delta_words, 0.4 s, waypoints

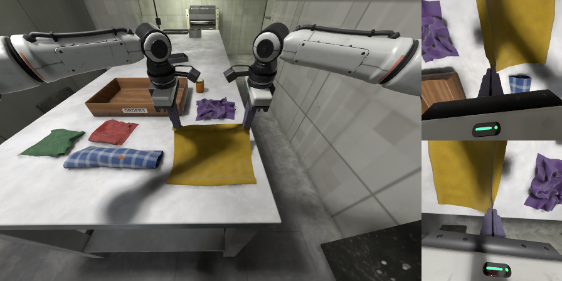R 130 321 408, 0 99 17, 0 -17 99, 2. L -125 321 408, 0 98 17, 0 17 -98, 2. Base. Head 0 45. Camera 427, 0 71 71, 100 0 0

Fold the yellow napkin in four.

R up 4 away 22 tipaway 0 open 3 L left 1 up 5 away 21 tipaway 0 open 3 E499500
